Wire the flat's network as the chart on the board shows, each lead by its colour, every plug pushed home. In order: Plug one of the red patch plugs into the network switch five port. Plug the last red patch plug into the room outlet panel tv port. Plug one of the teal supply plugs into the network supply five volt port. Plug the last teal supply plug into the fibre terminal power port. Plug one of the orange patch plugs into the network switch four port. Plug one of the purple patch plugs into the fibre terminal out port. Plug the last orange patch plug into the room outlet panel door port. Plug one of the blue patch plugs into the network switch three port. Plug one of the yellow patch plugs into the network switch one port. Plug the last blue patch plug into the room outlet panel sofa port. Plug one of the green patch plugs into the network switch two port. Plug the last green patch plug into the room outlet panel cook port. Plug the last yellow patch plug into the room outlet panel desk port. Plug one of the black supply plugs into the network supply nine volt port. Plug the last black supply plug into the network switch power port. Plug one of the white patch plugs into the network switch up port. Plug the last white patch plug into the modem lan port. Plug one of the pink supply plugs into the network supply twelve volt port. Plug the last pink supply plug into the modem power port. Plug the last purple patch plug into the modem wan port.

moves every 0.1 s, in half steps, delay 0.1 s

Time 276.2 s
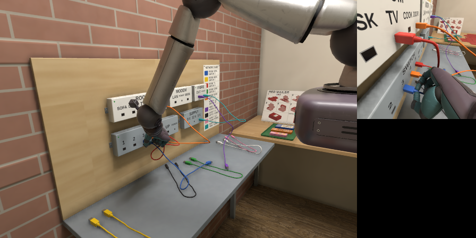C513 R468573449454581536562500579000t516537605i519554607m507545562r490543556l478541551e516457390

R481494515i502488494
R488496510499500502500t502505498i501495497m500499503r500499502l500499501e500498496
R496498507t501496502i499506500m500499506r500498506l501498505
R503498504t501490503i498512501m500498508r501496507l501497506
R505498503t500489503i498513501m499500506r500499507l501499507
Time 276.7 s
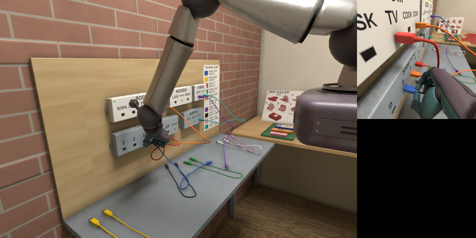C513 R468573449453581536562501579000t517536605i519556606m507544567r490541560l478540554e515456389

R508496502t501489503i498513502m499500504r500500504
R520486492t500497500i499504501m500500505r500500502
R528470478t500500499m500500504r500500501
R526454452i500498500r500500501
